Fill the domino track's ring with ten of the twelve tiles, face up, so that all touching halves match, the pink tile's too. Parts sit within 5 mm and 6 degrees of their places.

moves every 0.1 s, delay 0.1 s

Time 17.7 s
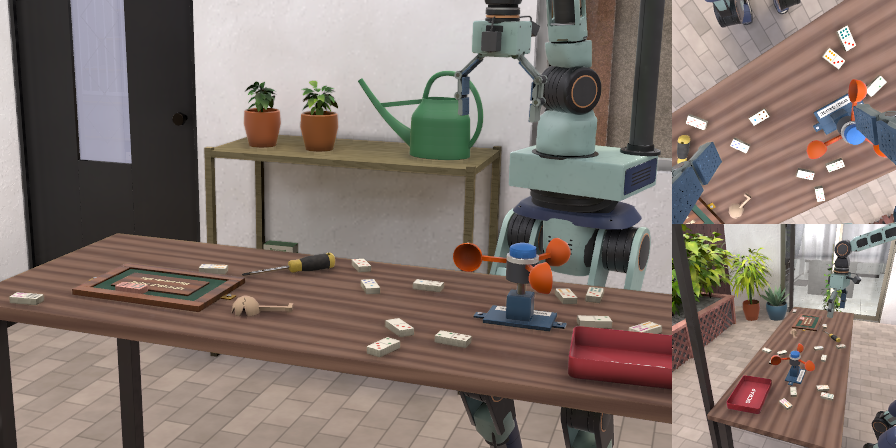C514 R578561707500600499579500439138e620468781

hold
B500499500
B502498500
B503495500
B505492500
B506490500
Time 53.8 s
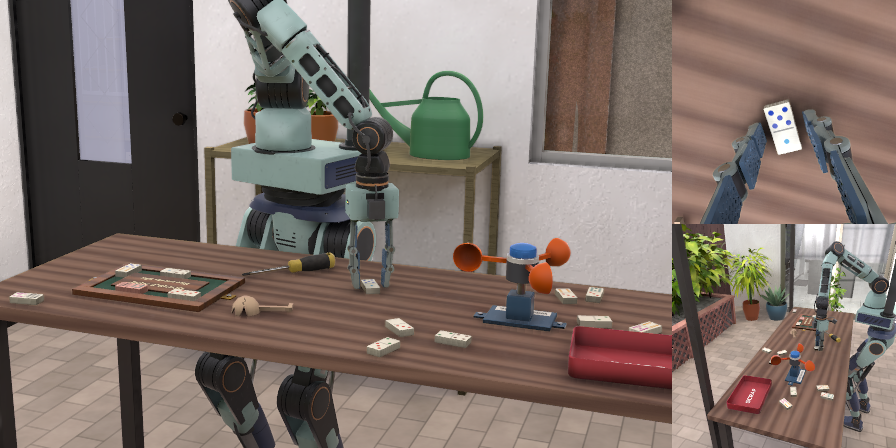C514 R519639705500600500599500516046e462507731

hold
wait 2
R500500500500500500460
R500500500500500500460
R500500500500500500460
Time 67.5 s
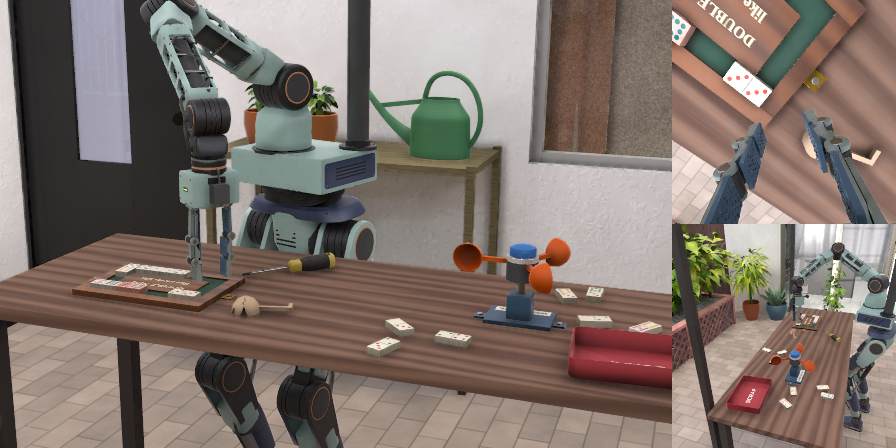C514 R446626677499600500585500552046e416513749

R530500488500510499500
R522500491499507500500
R512500495
R505500498500501500500
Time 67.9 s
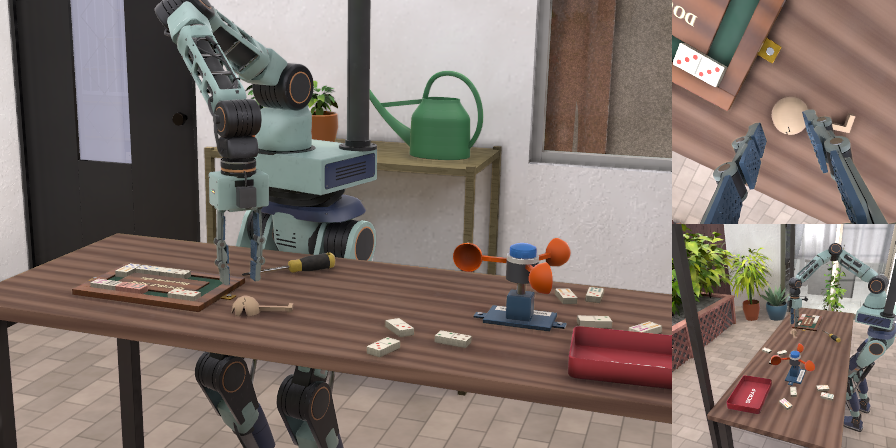C514 R458626672499600500592501540046e426513741

R501500499
hold
hold
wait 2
B499503500
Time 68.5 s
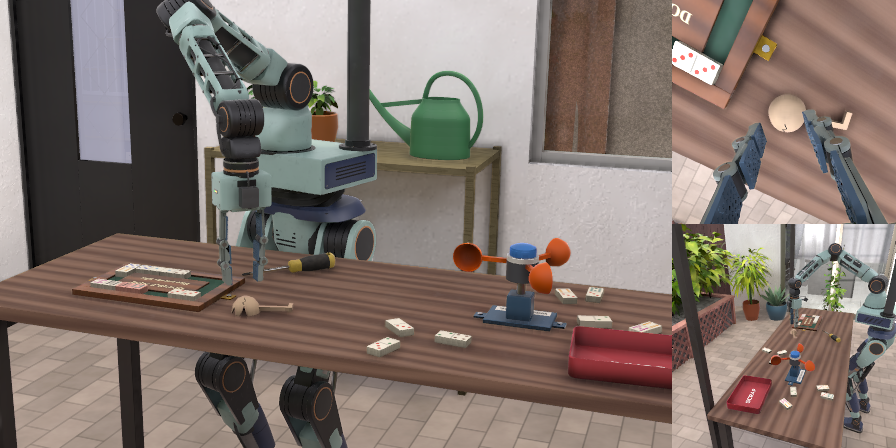C514 R458626672500600500592500540046e426513741

B498508500
B496513500
B495517500
B494521500
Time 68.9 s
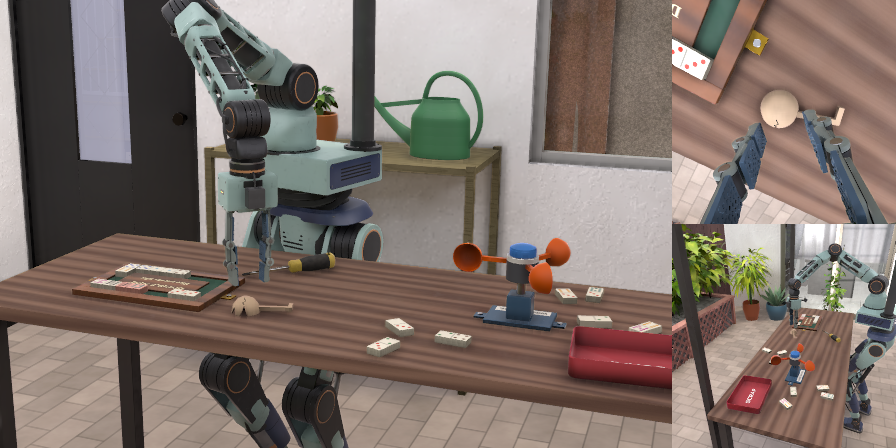C514 R463626670500600500592500540046e431513739

B493524500
B491527500
B491529500
B490532500
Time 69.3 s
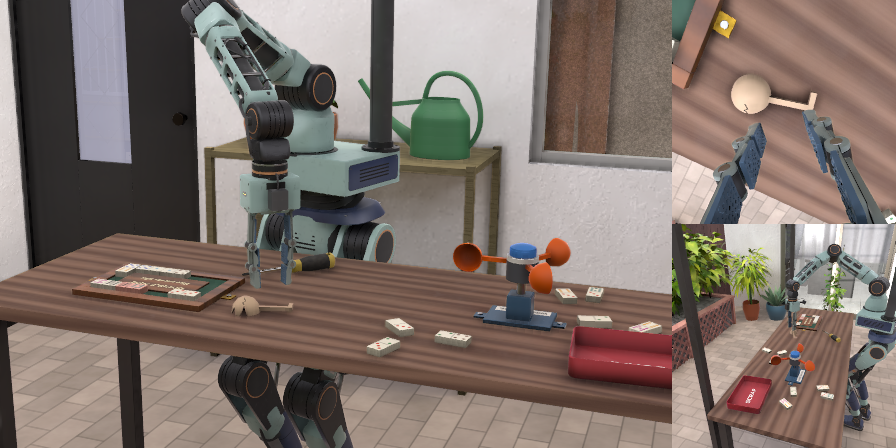C514 R473626666500600500592500540046e439513736

B490535500
B489536500
B489536500
B488537500
